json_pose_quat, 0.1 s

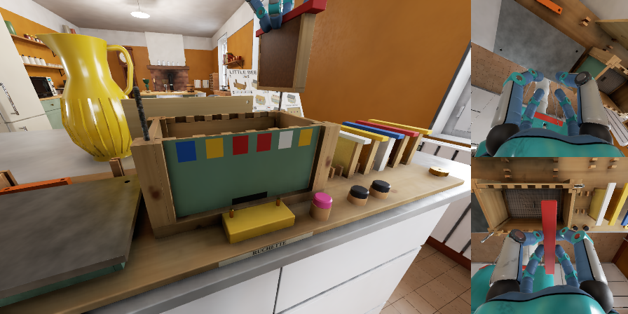R 432 -176 285, 1 0 -100, -68 -73 0, 22, tips 0 -18 122, 17 0 122, 0 18 122, -17 0 122. L 409 167 259, 1 0 -100, 97 -22 1, 30, tips 0 22 123, 22 0 123, 0 -22 123, -22 0 123. Base. Head -17 24. Camera 165 -27 208, 87 -27 -41, -30 -96 0
{"right": {"position": [0.432, -0.176, 0.285], "rotation": [0.001, -0.930, 0.367, -0.004], "gripper": 0.022, "thumb": [0.000, -0.018, 0.122], "index": [0.017, 0.000, 0.122], "middle": [0.000, 0.018, 0.122], "ring": [-0.017, 0.000, 0.122]}, "left": {"position": [0.409, 0.167, 0.259], "rotation": [0.001, 0.782, 0.623, 0.005], "gripper": 0.030, "thumb": [0.000, 0.022, 0.123], "index": [0.022, 0.000, 0.123], "middle": [0.000, -0.022, 0.123], "ring": [-0.022, 0.000, 0.123]}, "base": [0.000, 0.000, 0.000], "head": [-0.300, 0.419]}

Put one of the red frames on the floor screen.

{"right": {"position": [0.439, -0.123, 0.280], "rotation": [0.002, -0.930, 0.367, -0.004], "gripper": 0.007, "thumb": [0.000, 0.004, 0.109], "index": [-0.013, 0.000, 0.101], "middle": [0.000, -0.013, 0.101], "ring": [0.014, 0.000, 0.100]}, "left": {"position": [0.409, 0.168, 0.259]}, "head": [-0.298, 0.419]}
